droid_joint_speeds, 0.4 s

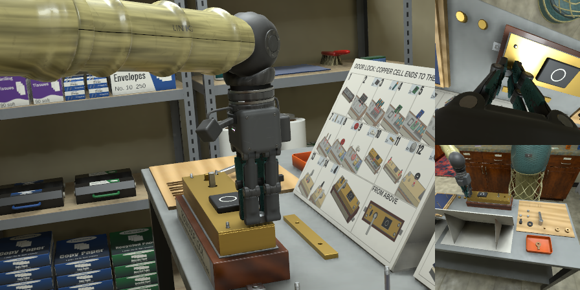R joints 107 67 69 113 -86 -83 -141, 662 -378 104, 0 0 -100, -9 100 0, 13. Torso joints 643. Camera 509 -1206 381, 12 97 -21, 99 -14 -8

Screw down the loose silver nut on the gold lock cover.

[0.04, -0.01, -0.05, 0.00, 0.01, 0.01, 1.92, 1.00, 0.004]
